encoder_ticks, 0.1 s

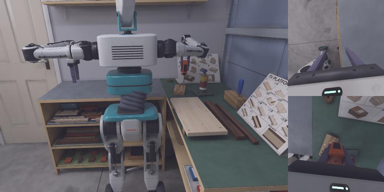R joints 73 60 -58 74 -103 104 11, 504 -466 181, -2 0 -100, -1 -100 0, 42. L joints 102 97 -97 126 92 -94 -59, 301 421 172, 0 0 -100, 100 3 0, 81. Torso joints 389. Base. Camera -1040 -46 542, 93 -3 -36, -4 -100 -2
2879,2726,1383,2887,876,3237,2173,42,3205,3151,941,3486,3090,973,1379,81,389,0,0,2048

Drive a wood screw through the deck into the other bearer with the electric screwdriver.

2883,2724,1381,2884,876,3243,2173,32,3206,3150,942,3486,3091,972,1380,81,389,0,0,2048
